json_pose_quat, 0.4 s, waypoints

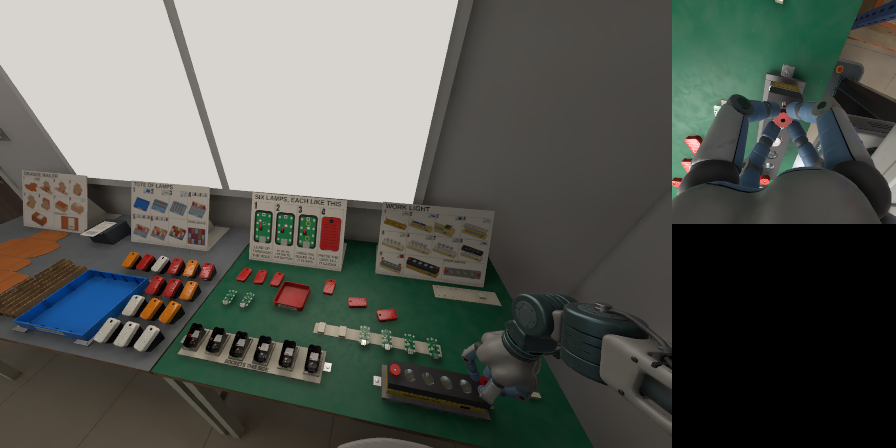R 296 -135 116, 0 0 -100, -83 55 0, 20, tips 0 -20 157, 18 0 158, 0 19 157, -21 0 158. Base. Camera 27 176 711, 81 13 -57, 15 -99 0
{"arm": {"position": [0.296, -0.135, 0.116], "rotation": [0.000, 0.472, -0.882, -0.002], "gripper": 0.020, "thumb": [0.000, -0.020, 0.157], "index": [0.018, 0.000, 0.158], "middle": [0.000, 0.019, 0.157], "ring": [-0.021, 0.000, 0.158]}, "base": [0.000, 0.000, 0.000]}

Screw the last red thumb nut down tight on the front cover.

{"arm": {"position": [0.296, -0.141, 0.111], "rotation": [-0.003, 0.557, -0.830, -0.001], "gripper": 0.005, "thumb": [0.000, -0.012, 0.153], "index": [0.005, -0.002, 0.152], "middle": [-0.001, 0.008, 0.152], "ring": [-0.007, -0.002, 0.151]}}
